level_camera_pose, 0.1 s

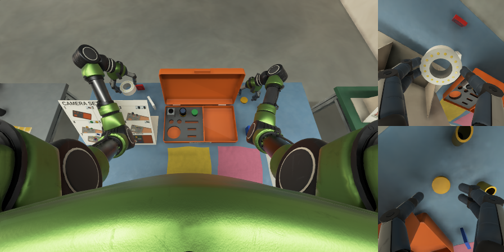R 373 794 516, 2 100 -1, 93 -2 -37, 68, tips 0 -43 146, 12 42 147, -12 42 147. L -338 651 484, 0 100 0, 88 0 47, 72, tips 0 45 145, 12 -44 146, -12 -44 146. Base. Head 0 69. Camera 854, 0 93 36, 100 0 0
R593698379502600499593498463068t500500500i500500500m500500500 L415663371500600500588500547072t500500500i500500500m500500500 B500500500 E500500

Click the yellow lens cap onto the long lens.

R593703379502600499593498463058t500507500i500495500m500495500 L416663371500600500588500547057t500482498i500515499m500515498 E500499
